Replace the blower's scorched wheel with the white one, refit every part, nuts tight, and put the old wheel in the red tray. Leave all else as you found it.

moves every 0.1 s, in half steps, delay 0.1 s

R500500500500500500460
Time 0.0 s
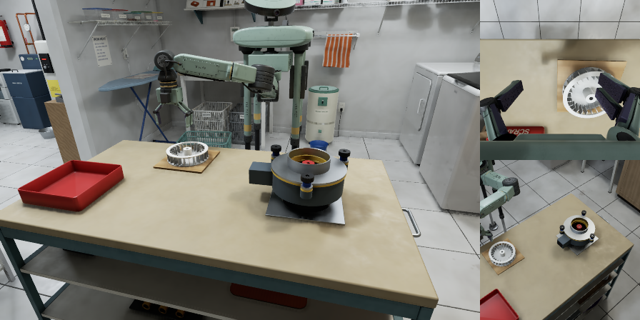C525 R434585522500600500596500473120e521545532

R504486501500506500460
R515464500500514500460
R537450497500518500460
R563446493500518500460
R583454491500518500460
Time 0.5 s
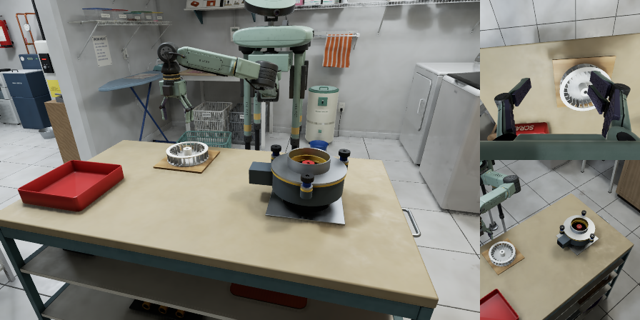C525 R439577522500600500593500463095e524542533

R594462492500520500460
R598472493502520499464
R602478492501520497500
R603484489499520498500e590500512
R603488489500520500500e598486526
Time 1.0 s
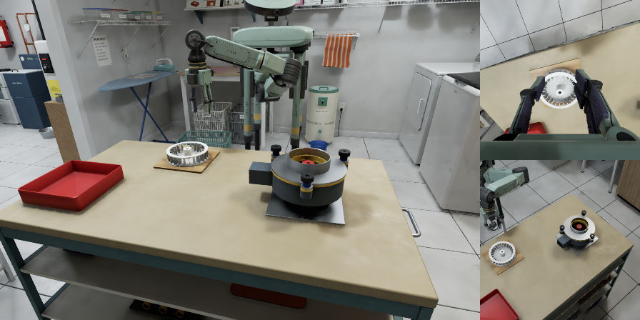C525 R465569520500600499585500447049e546540534

R604490491502520499500e593490530
R606492490501520497500e585506526
R602494492501520497500e582512527
R604496491501520497500e584496543
R602498492501518497500e579500545
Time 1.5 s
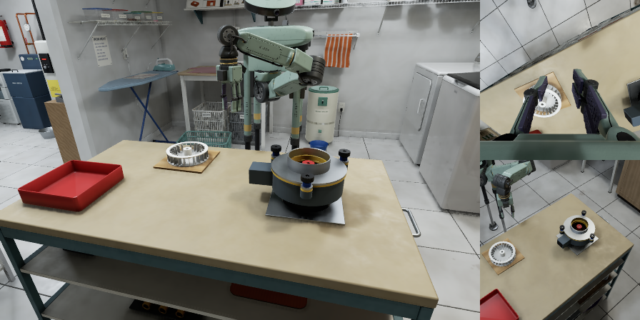C525 R493566517499600500573500432045e571540541

R602498492500518500500e573516538
R587500492500520500500e560522532
R569500493501520497500e547500536
R542500495501514497500e528486531
Re511488515
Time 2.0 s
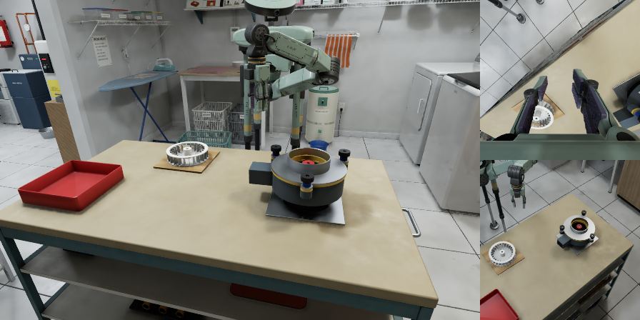C525 R517566515500600500560500420045e590542552

R502500499
hold
hold
B501501500
B505505500
B509511500
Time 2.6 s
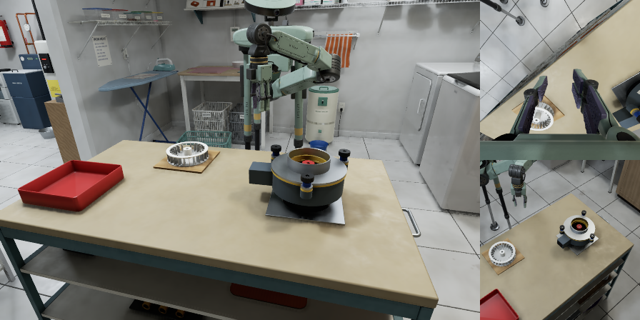C525 R518566515500600500559500419045e591540554

B514516500
B519521500
B523525500
B526529500
B529533500
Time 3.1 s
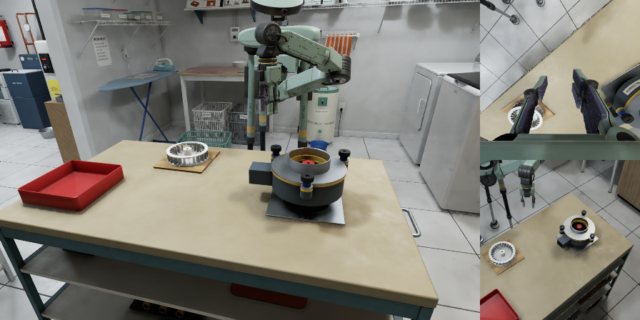C525 R527566500500600500559500419045e600540539

B532536500
B535538500
B537541500
B537542500
B537542500
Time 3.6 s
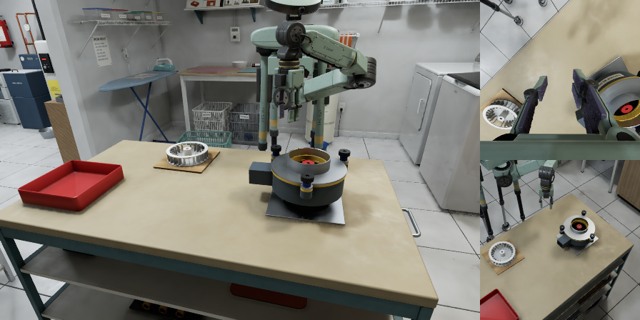C525 R541566479500600500559500419045e613540520

B538542501
B536540501
B535539500
B535539500
B532536500
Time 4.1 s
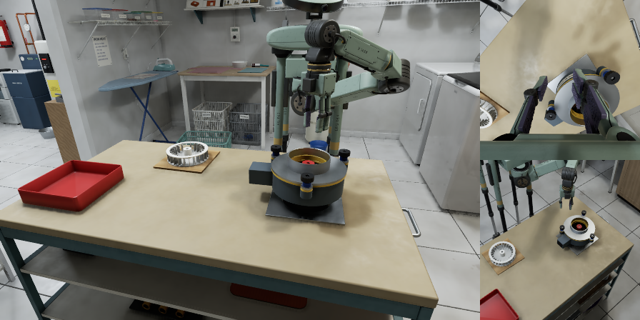C525 R559566451500600500559500419045e632540490

B529532500
B525528500
B522524500
B518520500
R500500500 B514515500
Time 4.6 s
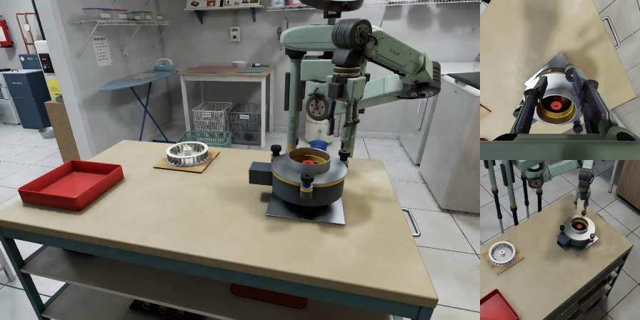C525 R569566435500600500559500419045e641540475

B509510500
hold
hold
hold
hold
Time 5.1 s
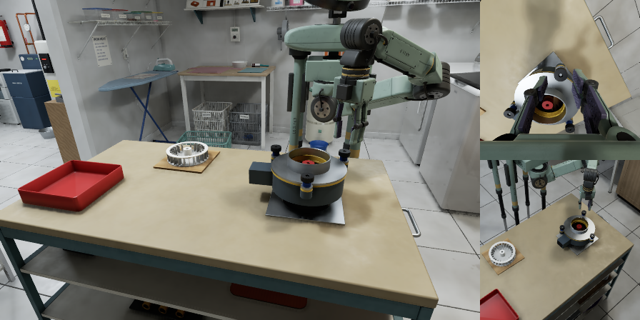C525 R571566431500600500559500419045e645540470

hold
hold
hold
R499524496
R498548494
R500552494
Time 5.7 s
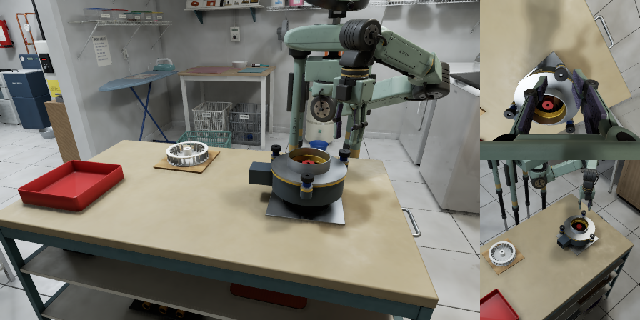C525 R571568431500600500559500419045e645541470

R501542497
R500524500
hold
hold
R500498500500500500472
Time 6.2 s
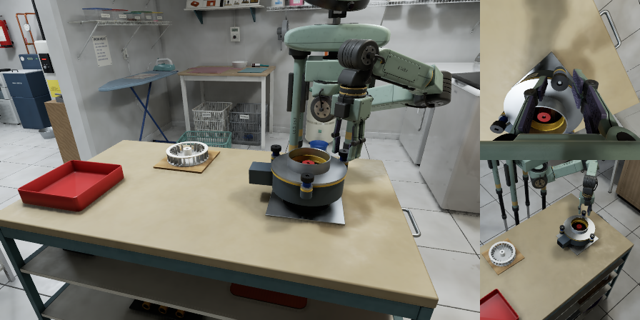C525 R571577430500600500559500419045e647546469

R500500500
hold
hold
hold
hold
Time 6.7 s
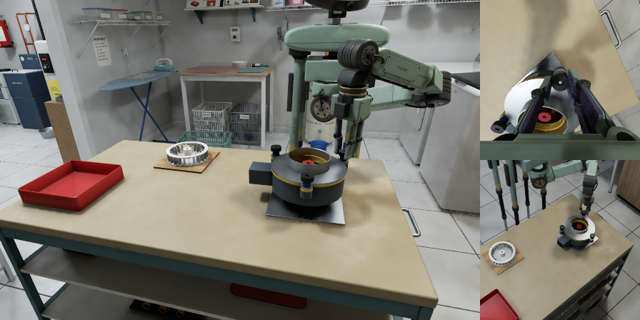C525 R571577430500600500559500419028e647546469

hold
hold
hold
hold
R502500499500454500500
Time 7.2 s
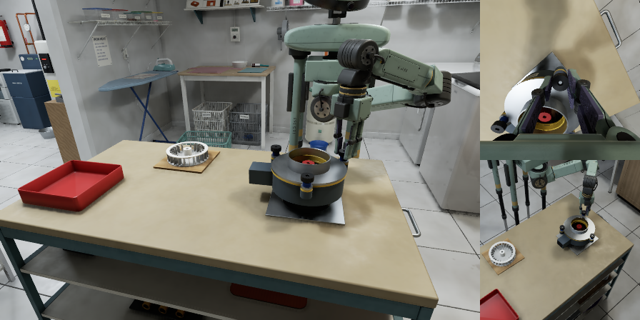C525 R571577430500600500559500419027e647546469

R502500499500406500500e503458524
R502500499500388500500
R502500499500386500500
R502500499499386498500
R502500499499390498500e500478513
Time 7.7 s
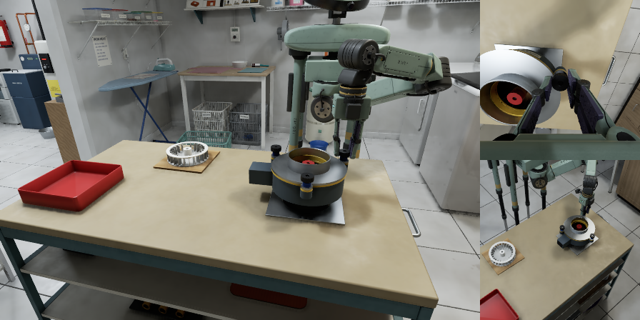C525 R571577430500600500600500492027e647537474

R502500499500390500500e500498500
R501500502500388500500e499494503
R501500502500390500500e498498501
R501500502500388500500e498498501
R501500502500390500500e498498501
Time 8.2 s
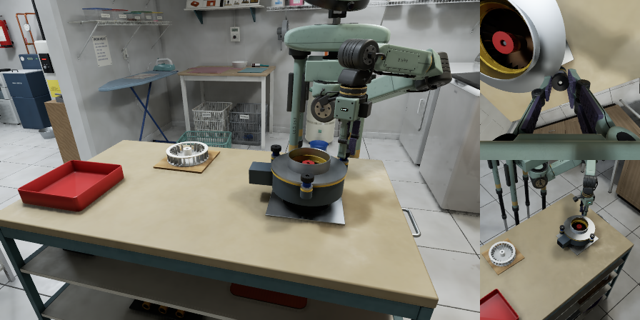C525 R571577430500600500547500588027e647534476

R501500502500390500500e500500500
R501500502500388500500e499496503
R501500502500388500500e499500498
R498500501500390500500e500508494
R498500501500390500500e499500498
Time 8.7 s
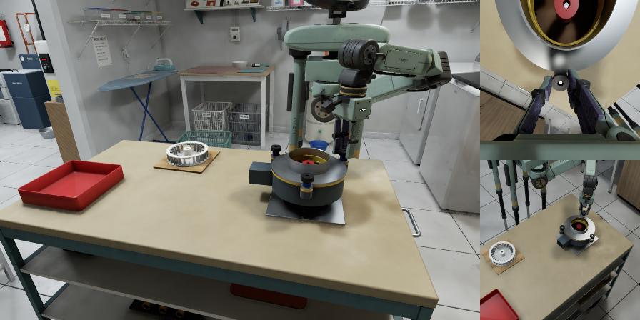C525 R571577430500600500448500586027e647534476

R498500501500388500500e499502498
R498500501500390500500e498498501
R498500501500390500500e498498501
R498500501500390500500e500500500
R498500501500390500500e499496503
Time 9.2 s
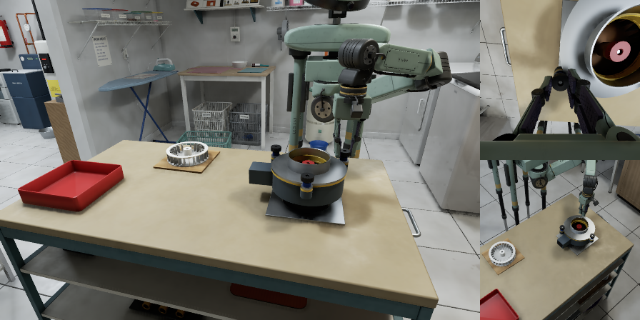C525 R571577430500600500400500508027e647534476

R497500499500388500500e499500498
R497500499500388500500e497498499
R499500498500388500500e498498501
R499500498500390500500e501508496
R499500498500388500500e499494503
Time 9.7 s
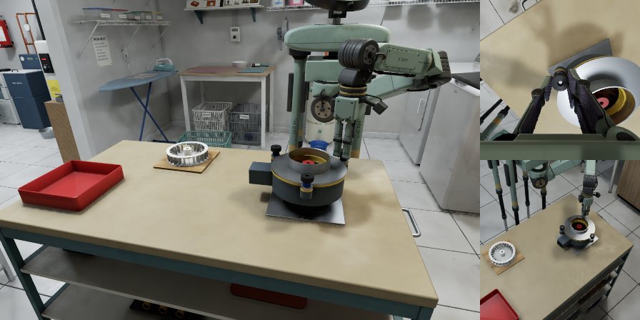C525 R571577430500600500443500418027e647534476

R499500498500390500500e495476512
R499500498500396500500e496486508
R499500498500434500500
R499500498500476500500
hold
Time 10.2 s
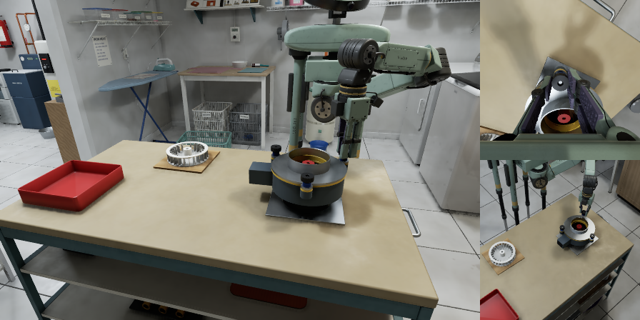C525 R571577430500600500520500402027e647531478

hold
R501500497500500500510
hold
hold
R500500500
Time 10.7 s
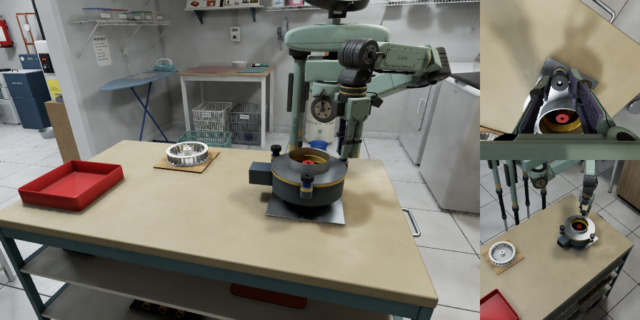C525 R571577430500600500521500402034e646531478

R501500502500508500500
R501500502500548500500e503526482
R500500500500588500500
R499502498500606500500
R500500500500610500500
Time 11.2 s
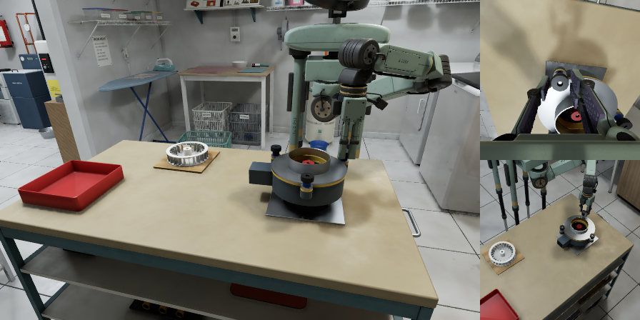C525 R571577430500600500476500403037e647536475

R500500500500610500500e497530482
R500500500499610498500e496516489
R500500500499610498500e497498499
R500500500500612500500e501496502
R500500500500610500500e501498502
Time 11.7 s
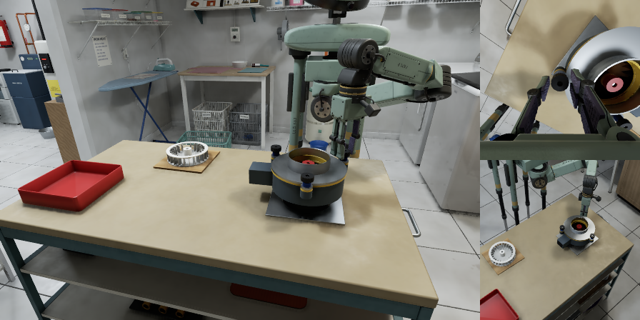C525 R571577430501600500404501471037e647542471

R500500500500610500500e499504498
R500500500500610500500e499502498
R500500500500612500500e501496502
R500500500500612500500e500500500
R500500500500610500500e499496503
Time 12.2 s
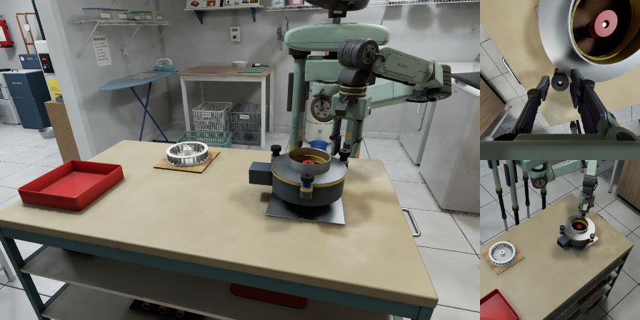C525 R571577430500600500428501569037e647542471

R500500500500610500500e501498502
R500500500500612500500e498496501
R500500500502608499500e499504496
R500500500502608499500e499502498
R500500500500610500500e501496502
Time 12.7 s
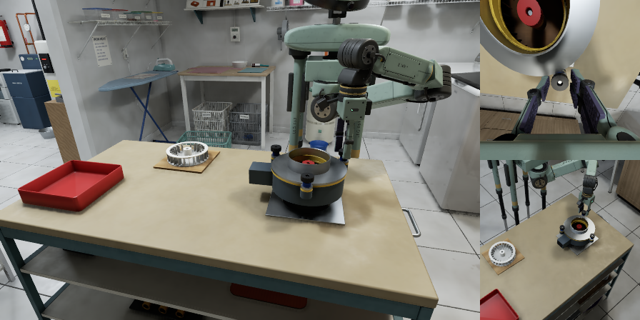C525 R571577430500600500522500598037e647543471

R500500500500612500500e500500500
R500500500500612500500e501498502
R500500500500610500500e499504498
R500500500500610500500e500500500
R500500500500610500500e499502498
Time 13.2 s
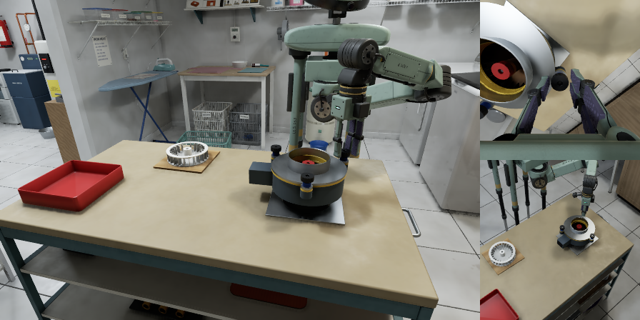C525 R571577430500600500596500529037e647543471

R500500500500608500500e500500500
R500500500500610500500e498512492
R500500500500610500500e499506496
R500500500502602499500e499506496
R500500500500566500500
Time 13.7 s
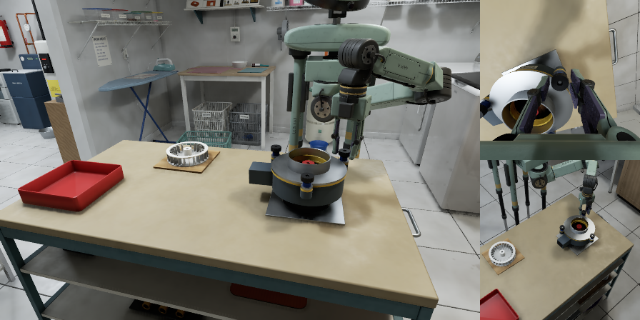C525 R571577430500600500574500433037e647544471

R500500500500524500500
hold
hold
R500500500500498500480
hold
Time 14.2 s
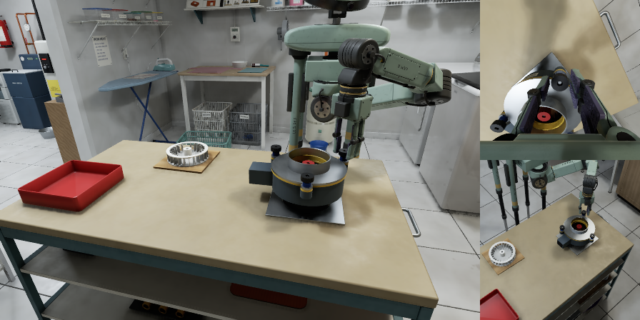C525 R571577430500600500560500420037e647545470

R500500500500500500500
hold
hold
hold
hold
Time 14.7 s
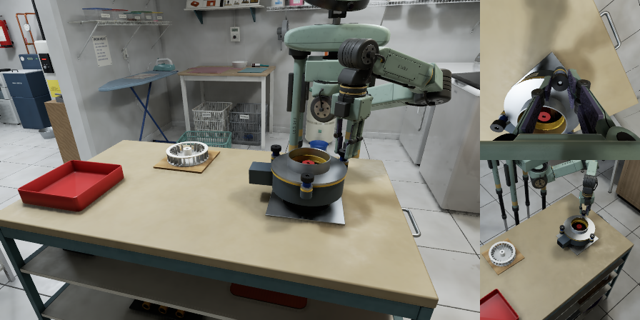C525 R571577430500600500560500420027e647545470

hold
R500500500500492500500
R500500500500454500500
R500500500500412500500
R499500498500392500500e500450527
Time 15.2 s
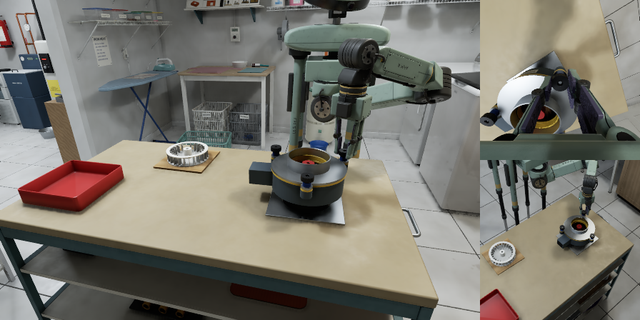C525 R571577430500600500583500445027e647542472

R500500500500390500500
R500500500500388500500e497468518
R500500500499390498500e496484508
R500500500499390498500e498498501
R500500500500388500500e499496503
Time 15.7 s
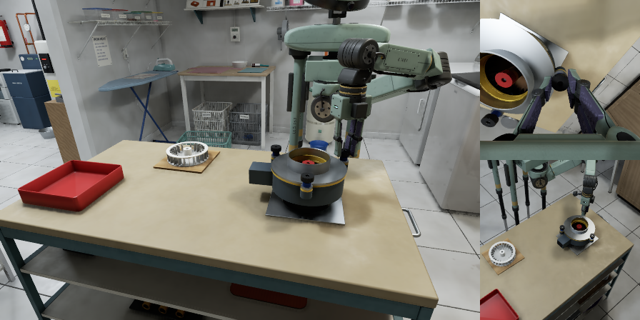C525 R571577430500600500594500535027e647534476

R502500499500390500500e498496501
R502500499500388500500e499500498
R500500500500388500500e501504497
R500500500500388500500e499504498
R500500500500388500500e501506497
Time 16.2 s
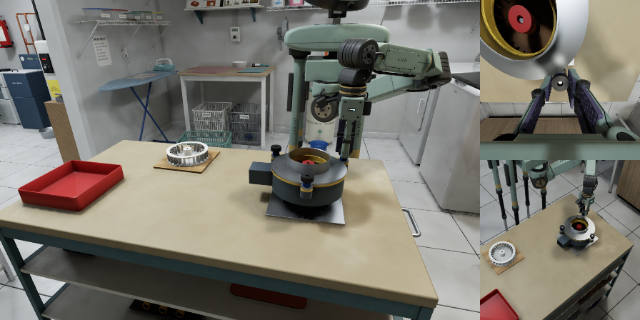C525 R571577430500600500517500599027e647534476

R500500500500392500500e501496502
R500500500500388500500e500500500
R500500500500386500500e501498502
R500500500500388500500e501498502
R501500502500390500500e500500500
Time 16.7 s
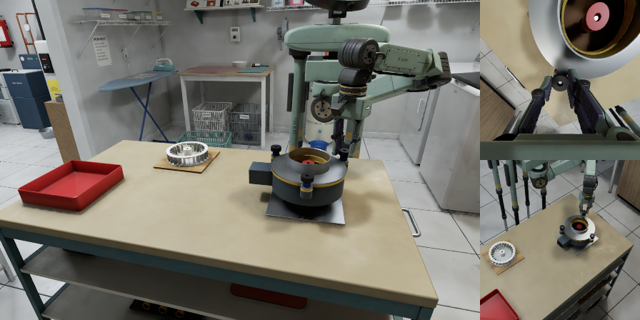C525 R571577430500600500423500564027e647534476

R500500500500390500500e499496503
R500500500500392500500e500500500
R500500500500390500500e501508496
R498500501500390500500e500500500
R498500501500390500500e499502498
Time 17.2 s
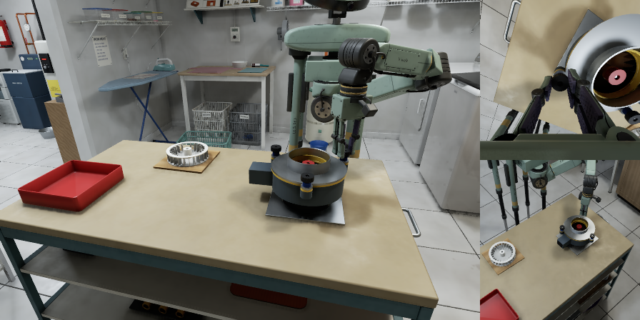C525 R571577430500600500406500466027e647534476

R498500501500390500500e500498500
R498500501500388500500e498498501
R498500501500388500500e497482509
R500500500500390500500e498486507
R500500500500398500500e496486508
